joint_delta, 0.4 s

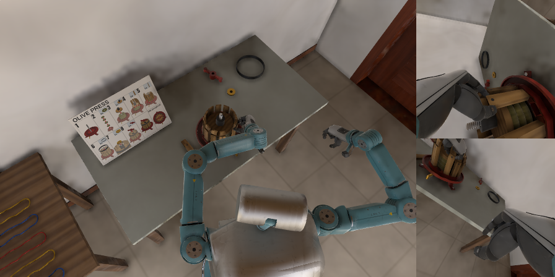R joints 99 99 -63 116 98 -69 4, 461 -440 945, 0 1 -100, 96 27 0, 19, tips 15 23 124, 15 71 126, 6 44 74. L joints 117 -5 -94 79 48 -87 36, 629 -53 929, 38 54 -75, -81 58 0, 12, tips 16 -27 124, 15 -65 125, 6 -45 63. Torso joints 146. Base. Camera 33 221 2107, 42 -10 -90, -20 -98 1

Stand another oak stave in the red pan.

R500500499500500500500501t500500500i500499500m499500499 L483501511501482492495488t501487497i501512496m500500500 B500500500
